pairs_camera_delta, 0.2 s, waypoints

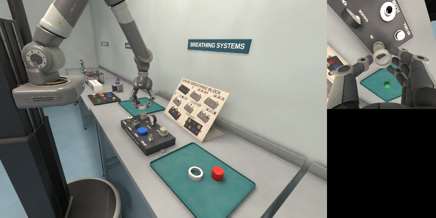R -131 -31 948, -7 91 40, -99 -10 5, 50, tips 0 -35 175, 30 28 177, 0 38 179, -30 29 177. Base. Camera 487, 4 -92 -39

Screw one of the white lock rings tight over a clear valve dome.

position x=+5 y=+17 z=-8 rotation rx=+0.2 ry=-5.1 rz=-2.1 grip=-14 thumb thumb_x=+0 thumb_y=+8 thumb_z=-3 index index_x=+0 index_y=+1 index_z=+0 middle middle_x=+0 middle_y=-12 middle_z=-2 ring ring_x=+0 ring_y=+0 ring_z=+0 | base forward=+0 left=+0 turn_left=+0.0
